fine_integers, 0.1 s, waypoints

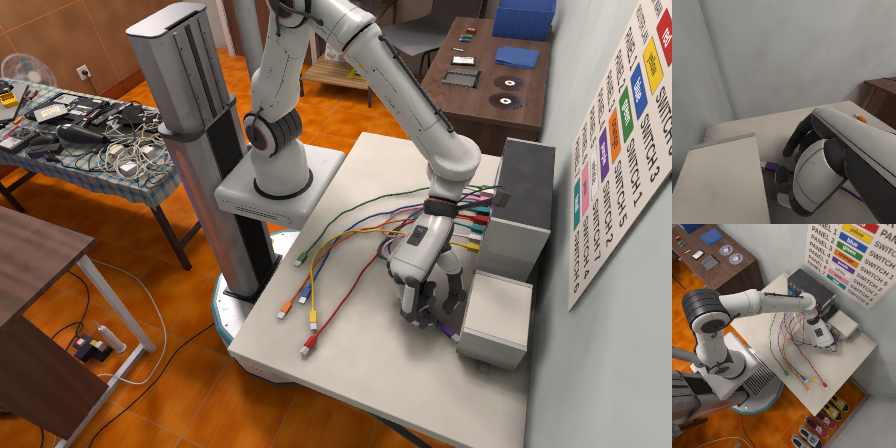R 567 -323 24, 43 -31 -85, -59 -81 0, 8, tips 24 46 155, 25 88 157, 9 62 105, -14 57 94, -30 55 85. Base. Camera 557 -735 698, -29 62 -73, 93 37 -5
56659,-32304,2446,27303,-8834,7821,774,2430,4591,15451,2482,8799,15663,924,6191,10533,-1368,5689,9422,-3027,5540,8481,0,0,0

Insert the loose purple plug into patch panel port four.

56640,-32361,2400,27226,-8847,7779,827,2433,4532,15451,2452,8799,15630,908,6147,10562,-1371,5689,9431,-2999,5544,8488,2,-7,0
